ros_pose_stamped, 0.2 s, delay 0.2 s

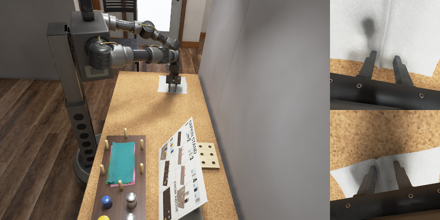R 578 9 13, 0 0 -100, -93 37 0, 36. L 652 198 13, 0 0 -100, -93 36 0, 36. Base. Camera 34 -1201 934, 29 70 -65, 94 -33 6
right_pose: {position: {x: 0.5784, y: 0.0091, z: 0.0132}, orientation: {x: 0.563, y: -0.827, z: 0.000, w: 0.000}}
right_gripper: {position: 0.0356}
left_pose: {position: {x: 0.6516, y: 0.1985, z: 0.0132}, orientation: {x: -0.564, y: 0.826, z: -0.001, w: 0.000}}
left_gripper: {position: 0.0358}
base: {forward: 0.0000, left: 0.0000, turn_left: 0.000}

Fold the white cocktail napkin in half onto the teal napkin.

right_pose: {position: {x: 0.5794, y: 0.0092, z: 0.0085}, orientation: {x: 0.563, y: -0.827, z: -0.002, w: 0.004}}
right_gripper: {position: 0.0252}
left_pose: {position: {x: 0.6521, y: 0.1978, z: 0.0084}, orientation: {x: -0.564, y: 0.825, z: 0.000, w: -0.003}}
left_gripper: {position: 0.0241}
base: {forward: 0.0001, left: 0.0000, turn_left: 0.000}
